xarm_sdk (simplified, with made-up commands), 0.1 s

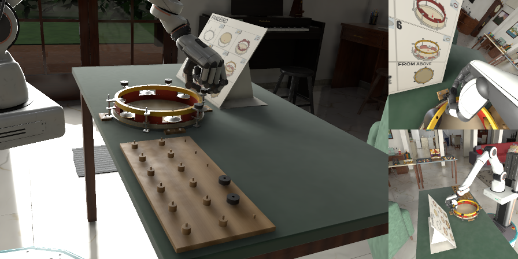R 671 -50 56, 1 0 -100, 44 -90 0, 8, tips 23 44 154, 25 85 156, 9 61 95, -14 58 85, -30 57 76. Base. Camera -146 -936 426, 61 69 -38, 76 -64 6
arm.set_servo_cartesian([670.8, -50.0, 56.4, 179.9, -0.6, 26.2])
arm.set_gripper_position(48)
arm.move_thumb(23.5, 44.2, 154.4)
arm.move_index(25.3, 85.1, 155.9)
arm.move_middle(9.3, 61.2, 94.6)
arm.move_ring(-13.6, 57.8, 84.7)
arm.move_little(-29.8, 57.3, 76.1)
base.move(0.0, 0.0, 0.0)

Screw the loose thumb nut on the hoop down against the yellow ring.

arm.set_servo_cartesian([670.0, -48.6, 55.3, 179.8, 0.2, 1.4])
arm.set_gripper_position(0)
arm.move_thumb(25.7, 53.4, 151.3)
arm.move_index(26.1, 78.5, 152.7)
arm.move_middle(9.3, 61.6, 91.0)
arm.move_ring(-14.2, 58.5, 81.2)
arm.move_little(-29.7, 58.1, 73.5)
base.move(0.0, -0.1, 0.0)
